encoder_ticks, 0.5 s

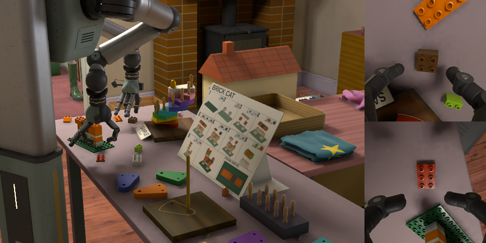R joints 77 -2 -130 121 -61 -31 80, 210 -32 65, -1 -1 -100, -64 77 0, 44, tips 0 -32 129, 23 102 129, 0 30 131, -23 101 131. L joints 76 2 -121 39 -61 18 -39, 614 110 50, -8 -2 -100, 99 12 -9, 54, tips 0 37 145, 23 -102 129, 0 -35 147, -23 -98 133. Torso joints 863. Base. Camera -1201 -1186 757, 82 47 -32, 50 -87 -1
2919,2028,566,3427,1349,1694,2959,44,0,-32,129,23,102,129,0,30,131,-23,101,131,2909,2069,670,2488,1355,2253,1607,54,0,37,145,23,-102,129,0,-35,147,-23,-98,133,863,0,0,2048

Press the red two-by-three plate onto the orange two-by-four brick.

2820,2071,571,3344,1355,1640,2895,44,0,-31,129,23,103,129,0,31,131,-23,102,129,2897,2055,661,2455,1361,2265,1604,54,0,37,145,23,-103,130,0,-35,147,-23,-102,129,863,0,0,2048
